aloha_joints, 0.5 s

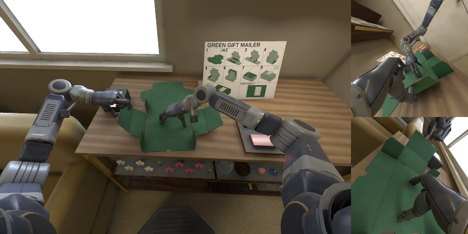R joints 30 68 -84 78 89 -57 -37, 521 -16 14, 3 4 -100, 23 97 4, 96, tips 16 -11 122, 24 105 124, 6 106 126, -10 41 66, -21 39 60. L joints 47 59 -54 60 116 -95 -81, 518 188 112, -1 -54 -84, 0 84 -54, 29, tips 16 -17 107, 16 -77 107, 6 -44 75, -9 -40 66, -21 -39 60. Torso joints 481. Base. Head -3 50. Camera 107 -5 558, 64 -3 -76, -5 -100 0
[0.812, 1.036, -0.950, 1.041, 2.019, -1.658, -1.411, 0.30, 0.016, -0.017, 0.107, 0.016, -0.077, 0.107, 0.006, -0.044, 0.075, -0.009, -0.040, 0.066, -0.021, -0.039, 0.060, 0.526, 1.180, -1.466, 1.354, 1.547, -0.994, -0.651, 1.00, 0.016, -0.011, 0.122, 0.024, 0.105, 0.124, 0.006, 0.106, 0.126, -0.010, 0.041, 0.066, -0.021, 0.039, 0.060, 0.481, 0.000, 0.000, 0.000, -0.053, 0.871]

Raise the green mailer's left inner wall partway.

[0.747, 1.050, -0.945, 1.170, 2.020, -1.545, -1.259, 0.30, 0.016, -0.017, 0.106, 0.016, -0.076, 0.107, 0.006, -0.044, 0.075, -0.009, -0.040, 0.066, -0.021, -0.040, 0.060, 0.498, 1.183, -1.486, 1.324, 1.536, -1.008, -0.636, 1.00, 0.018, -0.008, 0.123, 0.024, 0.106, 0.125, 0.005, 0.109, 0.127, -0.010, 0.041, 0.066, -0.022, 0.039, 0.059, 0.479, 0.000, 0.000, 0.000, -0.052, 0.871]
